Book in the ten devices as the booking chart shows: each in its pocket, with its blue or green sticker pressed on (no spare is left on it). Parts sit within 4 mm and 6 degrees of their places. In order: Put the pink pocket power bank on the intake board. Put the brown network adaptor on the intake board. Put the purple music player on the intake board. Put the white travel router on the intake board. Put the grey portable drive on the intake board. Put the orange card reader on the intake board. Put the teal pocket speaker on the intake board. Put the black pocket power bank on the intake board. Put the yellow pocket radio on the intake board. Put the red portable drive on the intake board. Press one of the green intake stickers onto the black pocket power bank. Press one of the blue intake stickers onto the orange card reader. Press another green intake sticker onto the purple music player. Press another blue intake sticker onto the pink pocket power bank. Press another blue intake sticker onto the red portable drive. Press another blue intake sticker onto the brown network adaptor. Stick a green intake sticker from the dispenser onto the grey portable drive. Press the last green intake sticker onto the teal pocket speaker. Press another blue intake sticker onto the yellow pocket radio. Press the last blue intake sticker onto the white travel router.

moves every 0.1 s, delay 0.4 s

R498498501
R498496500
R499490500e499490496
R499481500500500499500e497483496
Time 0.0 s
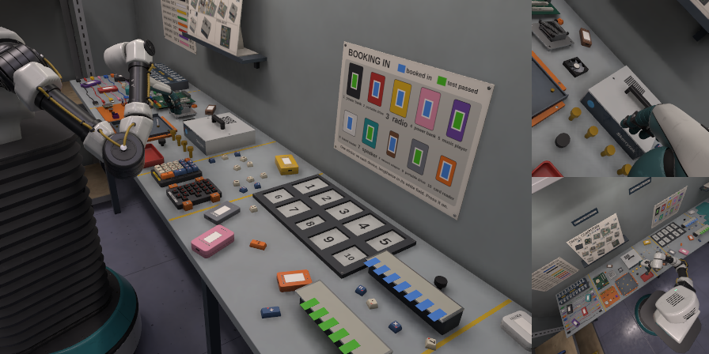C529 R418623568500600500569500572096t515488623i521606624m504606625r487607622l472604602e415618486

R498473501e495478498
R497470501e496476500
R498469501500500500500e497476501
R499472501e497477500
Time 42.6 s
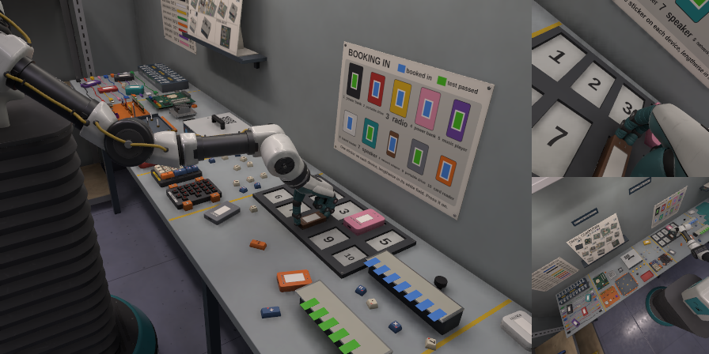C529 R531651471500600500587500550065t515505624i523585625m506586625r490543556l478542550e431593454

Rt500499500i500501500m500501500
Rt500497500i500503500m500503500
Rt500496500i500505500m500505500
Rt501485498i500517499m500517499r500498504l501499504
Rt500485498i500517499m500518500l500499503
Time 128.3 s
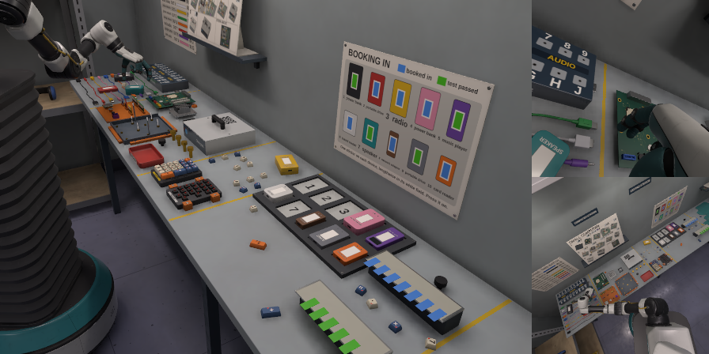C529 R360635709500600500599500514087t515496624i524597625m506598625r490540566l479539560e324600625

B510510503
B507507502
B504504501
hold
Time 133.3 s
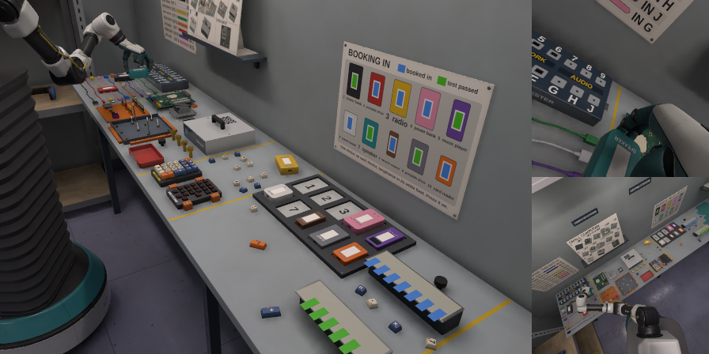C529 R364627711500600500593500537072t515504624i524591626m506591625r490541557l478541552e325606629

hold
hold
B499497496
B497492489
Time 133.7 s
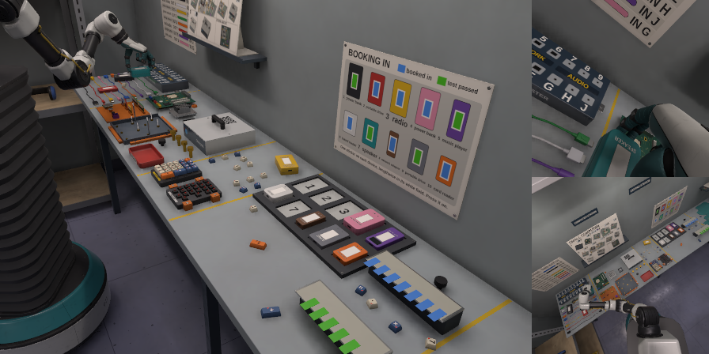C529 R366625708500600500590500543072t515504624i524591626m506591625r490542556l478541551e330608625

R501498498 B495487480
B493482472
B491477465
B489472458
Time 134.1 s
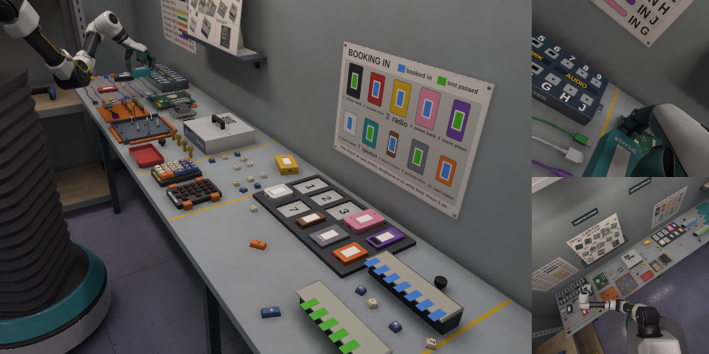C529 R368625707500600500591500542072t515504624i524591626m506591625r490542556l478541551e331608624

B487468452
B486464447
B485461442
B483460438
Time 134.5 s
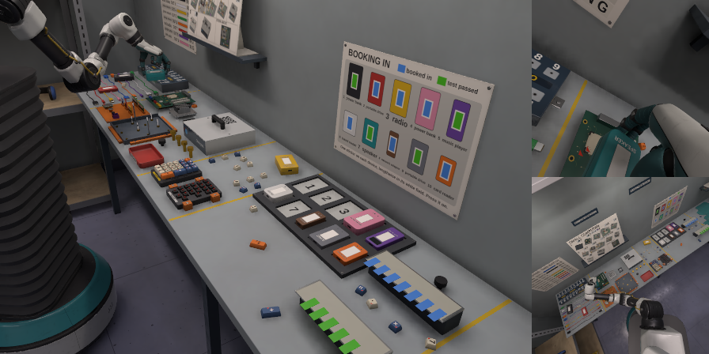C529 R389625694500600500594500534072t515504624i524591626m506591625r490542556l478541551e342608616

B482458435
B481456433
B482456433
B482456433
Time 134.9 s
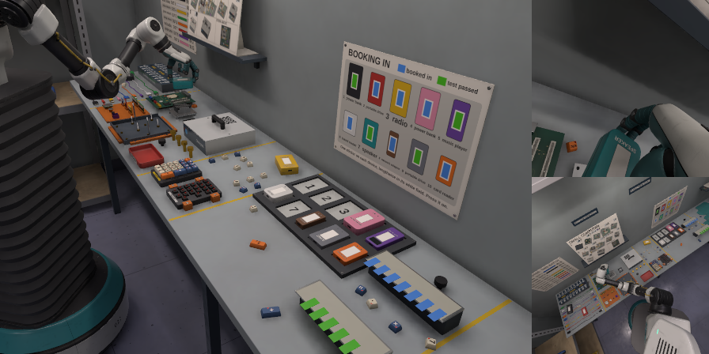C529 R423625666500600500598501518072t515504624i524591626m506591625r490542556l478541551e363608597

B482456433
B482458436
B483459438
B484463443
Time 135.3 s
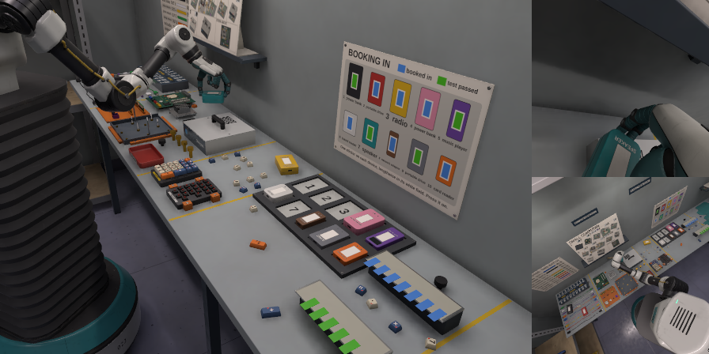C529 R458625623500600500600500497072t515504624i524591626m506591625r490542556l478541551e385608570

B486466447
B488469454
B490473460
B491478467
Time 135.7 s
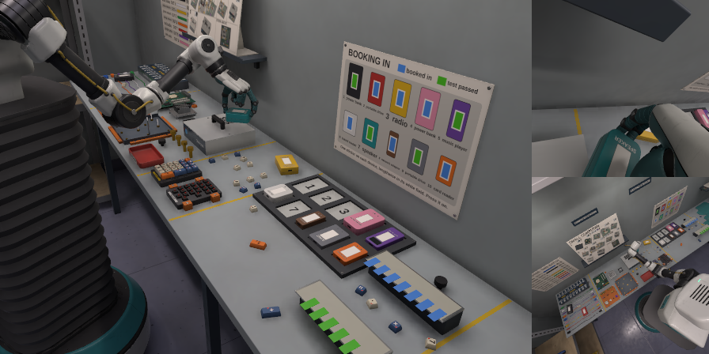C529 R482625578499600500598501478072t515504624i524591626m506591625r490542556l478541551e400608539

B493483473
B496488482
B498494490
hold
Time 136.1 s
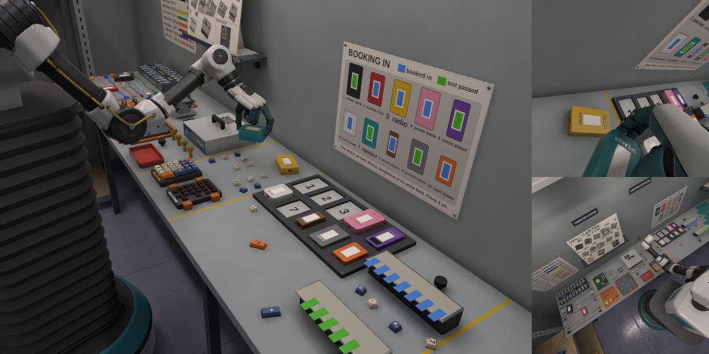C529 R493625544499600500594501465072t515504624i524591626m506591625r490542556l478541551e407608515

hold
hold
hold
hold
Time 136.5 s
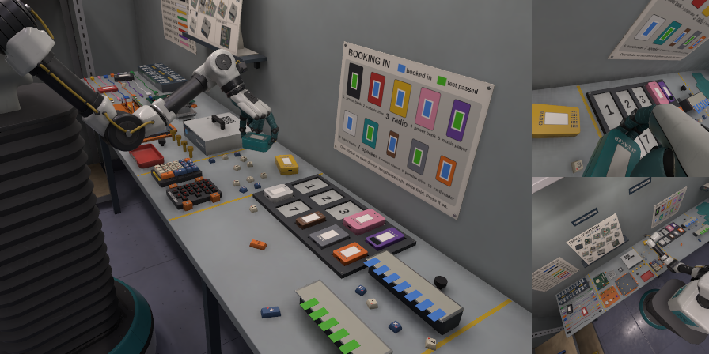C529 R496625531500600500592501461072t515504624i524591626m506591625r490542556l478541551e409608505

hold
hold
hold
hold
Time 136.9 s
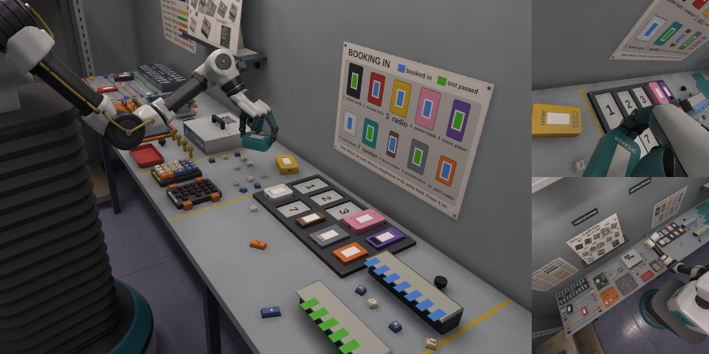C529 R496625532500600500592500461072t515504624i524591626m506591625r490542556l478541551e409608505

R505500488500493500500
R512503475500485500500
R519506461500477500500
R522508456500473499500
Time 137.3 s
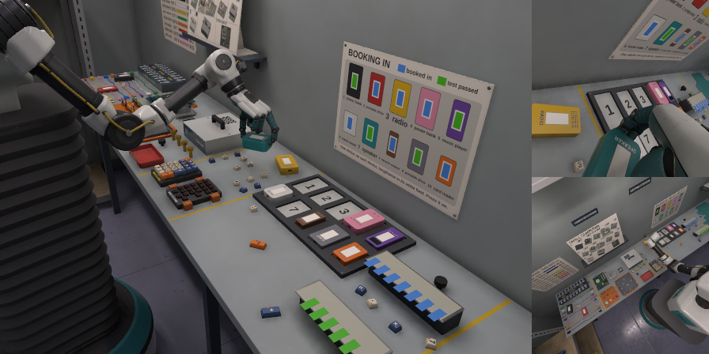C529 R496625532500600500592500461072t515504624i524591626m506591625r490542556l478541551e409608504

R523508453500471499500
R523507454501471500500
R523507454501471500500
R523507454500472499500
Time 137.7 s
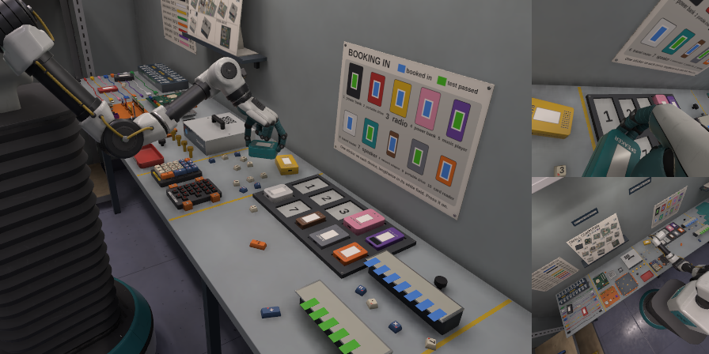C529 R502627522499600500598501482072t515504624i524591626m506591625r490542556l478541551e412608492

R523508454500472499500
R521509457501474499500
R516515468501481499500
R508518482500490499500
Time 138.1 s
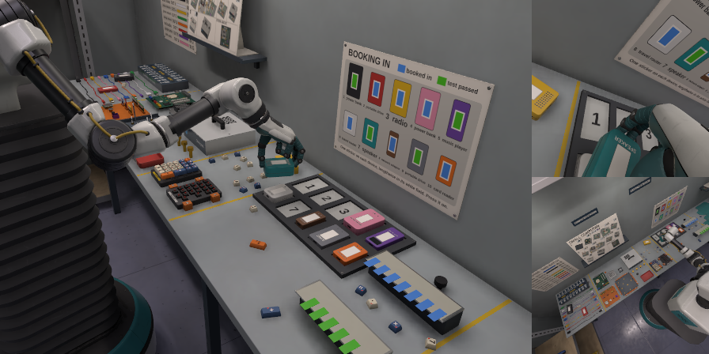C529 R512632503499600500598501522072t515504624i524591626m506591625r490542556l478541551e418600463

R502514494500496500500
hold
hold
Rt500535495m500482497r500501500
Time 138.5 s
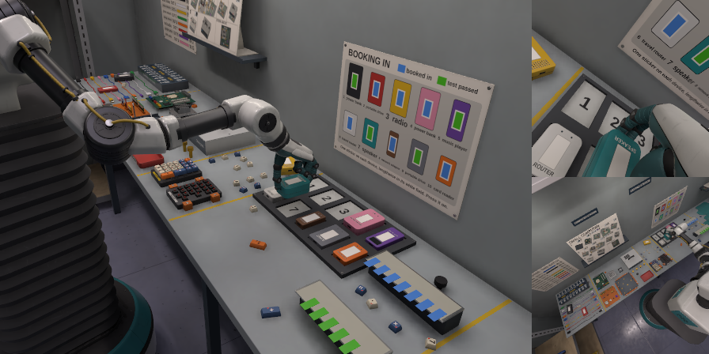C529 R520637488500600500586500550072t515504624i524591626m506591625r490542556l478541551e422589452

hold
R498498500498500497500
R498499500494500491500
R497502501492501489500t503535496
